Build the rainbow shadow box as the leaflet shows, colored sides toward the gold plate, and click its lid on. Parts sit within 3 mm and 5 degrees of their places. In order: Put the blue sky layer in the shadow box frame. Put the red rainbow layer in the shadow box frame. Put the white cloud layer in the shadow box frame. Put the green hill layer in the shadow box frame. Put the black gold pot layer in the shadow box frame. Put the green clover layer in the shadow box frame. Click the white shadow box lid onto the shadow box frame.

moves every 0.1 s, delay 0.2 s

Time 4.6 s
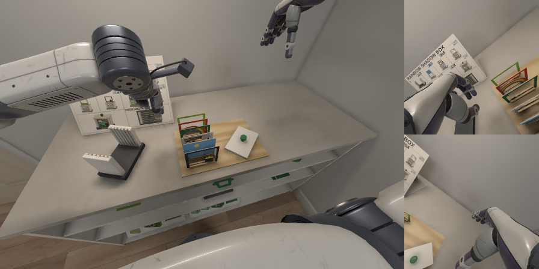C548 R557532368500600500474500597096t515488623i521606624m504606625r487607622l472604602e616501282 L470571335500600501525501403014t516466622i523437624m506437623r490460564l479461558e395538290

L544515487m500498501e537485517
L543515487e538483514
L540513488e536485512
L533511490
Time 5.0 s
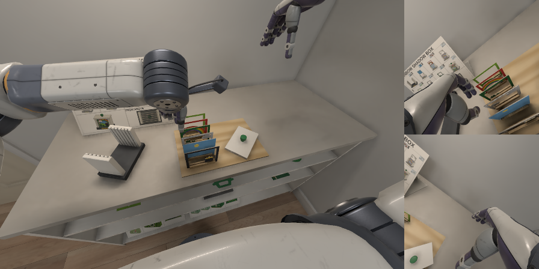C548 R557532368500600500474500597096t515488623i521606624m504606625r487607622l472604602e616501282 L487577330500600500525500403026t515474624i524433625m507433625r490460566l479461559e408532297

L525508492
L515505495
hold
hold
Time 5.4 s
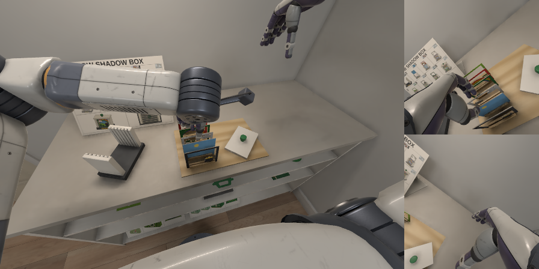C548 R557532368500600500474500597096t515488623i521606624m504606625r487607622l472604602e615501282 L499580326500600500525500403026t515474624i524433625m507432625r490460566l479461559e421528301

L500500500
hold
L500502500t500495500i500506500m500505500
L501510501i500509500
L502518501499501500500i500504500m500505500
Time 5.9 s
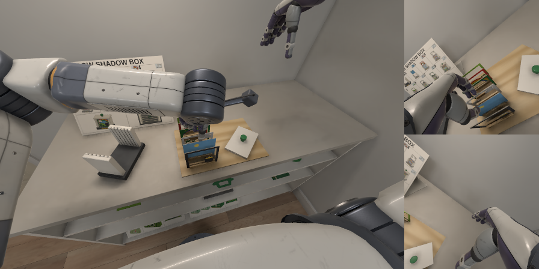C548 R557532368500600500474500597096t515488623i521606624m504606625r487607622l472604602e616501282 L500581326500600500525500403025t515473624i524434625m506433625r490460566l479461559e423529301

L502524500t500496500i500505500m500505500
L501524500t500497500m500505500
L500519499t500496500
L500513499t500499500i500501500m500501500
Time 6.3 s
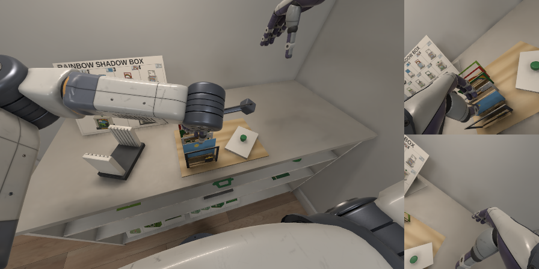C548 R557532368500600500474500597096t515488623i521606624m504606625r487607622l472604602e616501282 L500588326500600499524499403012t515468624i524441625m506440625r490460566l479461559e423533303

L500507500t501495499i500503499m500503499r500500499l500500499
L500503502t500501500i500499500m500501500r500499500l501500500
Lt500497499i500502499m500502499
Lt500494498i499503499m500503498r500499498l500499498
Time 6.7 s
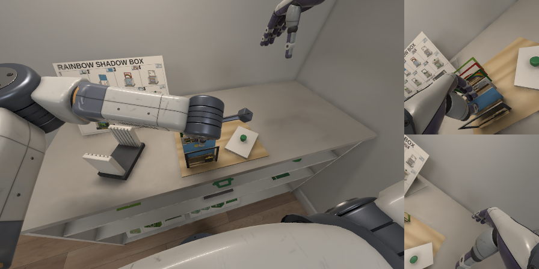C548 R557532368500600500474500597096t515488623i521606624m504606625r487607622l472604602e616501282 L500592326500600499524499403006t515464624i524443625m507443625r490460566l478461559e423535303

Lt501490497i499505499m499505498r500500497l500500497
Li499504499r500500497l501500497
Lr500500497l501499498
Lt500496499r500500497l501499498
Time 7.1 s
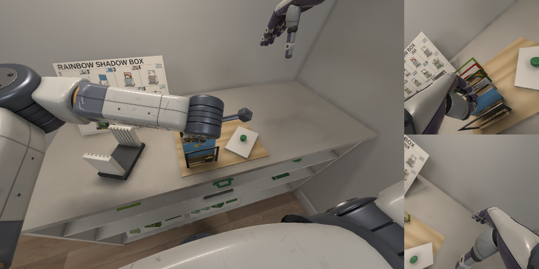C548 R557532368500600500474500597096t515488623i521606624m504606625r487607622l472604602e616501282 L500592326500600499524499403000t515460622i523446624m506446624r490459563l479461557e423535303

Lt500501501l500500498
Lt501492497i498505498m499505497
hold
Lt502490497
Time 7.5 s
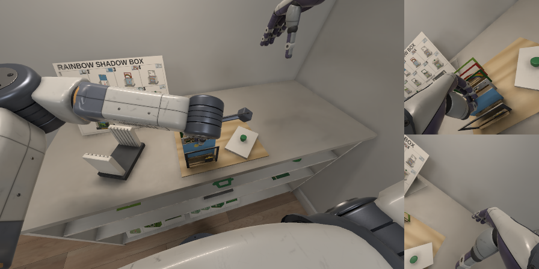C548 R557532368500600500474500597096t515488623i521606624m504606625r487607622l472604602e616501282 L500592326500600499524499403000t515461623i523446624m506446624r490460561l479460554e423535303

hold
hold
Lt501492497m500504498
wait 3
L500488500
L500474500e499484496
L500454500e498473492
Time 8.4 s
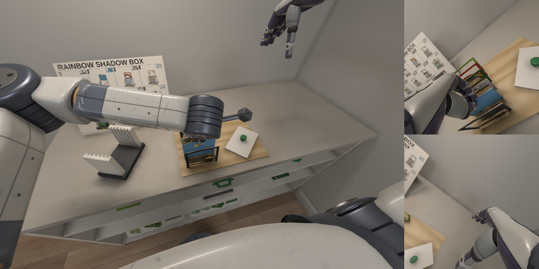C548 R557532368500600500474500597096t515488623i521606624m504606625r487607622l472604602e616501282 L500592326500600499524499403000t515460623i521447624m504447623r490460560l479460554e423535303

L499442500e498459486
L498433500500501500500e497452481
L495431499500505500500e491451476
L482444497500517500500e469472474
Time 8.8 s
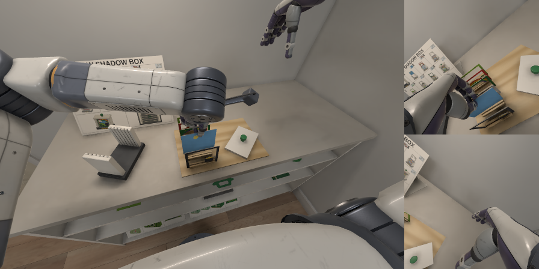C548 R557532368500600500474500597096t515488623i521606624m504606625r487607622l472604602e615501282 L500574326500600500524500403000t515460623i521447624m504447623r490460560l479460554e422521298

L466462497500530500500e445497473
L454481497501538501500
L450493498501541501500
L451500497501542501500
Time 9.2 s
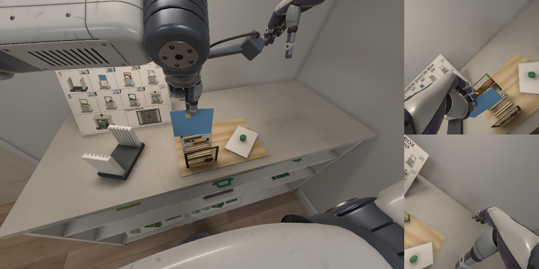C548 R557532368500600500474500597096t515488623i521606624m504606625r487607622l472604602e615501282 L494556326499600500505500400000t515460623i521447624m504447623r490460560l479460554e412514291

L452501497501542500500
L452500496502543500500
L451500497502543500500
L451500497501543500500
